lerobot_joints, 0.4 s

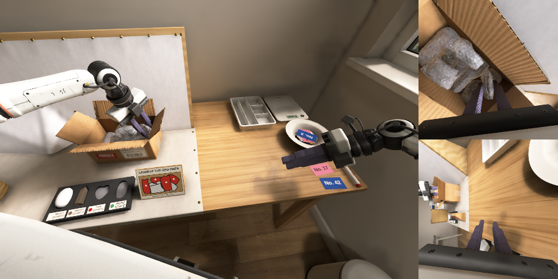R joints 76 50 -93 75 -43 66 0, 501 -162 86, -9 76 -64, 8 -64 -77, 26. L joints 78 66 -84 93 -97 74 102, 518 382 84, 20 -6 -98, 94 -27 21, 29. Torso joints 305. Base. Head 15 48. Camera 146 20 531, 65 17 -74, 26 -97 0
{"right_j1.pos": 75.8, "right_j2.pos": 50.3, "right_j3.pos": -92.7, "right_j4.pos": 75.3, "right_j5.pos": -43.0, "right_j6.pos": 65.7, "right_j7.pos": -0.1, "right_grip.pos": 20, "left_j1.pos": 78.1, "left_j2.pos": 66.0, "left_j3.pos": -83.6, "left_j4.pos": 93.3, "left_j5.pos": -97.4, "left_j6.pos": 74.0, "left_j7.pos": 101.8, "left_grip.pos": 23, "t1.pos": 304.7, "forward.pos": 0.0, "left.pos": 0.0, "turn_left.pos": 0.0, "pan.pos": 15.0, "tilt.pos": 47.9}

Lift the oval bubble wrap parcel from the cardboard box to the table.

{"right_j1.pos": 75.7, "right_j2.pos": 50.3, "right_j3.pos": -92.7, "right_j4.pos": 75.3, "right_j5.pos": -43.0, "right_j6.pos": 65.7, "right_j7.pos": -0.2, "right_grip.pos": 20, "left_j1.pos": 81.7, "left_j2.pos": 67.6, "left_j3.pos": -81.1, "left_j4.pos": 94.8, "left_j5.pos": -95.3, "left_j6.pos": 79.7, "left_j7.pos": 101.3, "left_grip.pos": 19, "t1.pos": 304.7, "forward.pos": 0.0, "left.pos": 0.0, "turn_left.pos": 0.0, "pan.pos": 14.9, "tilt.pos": 47.9}
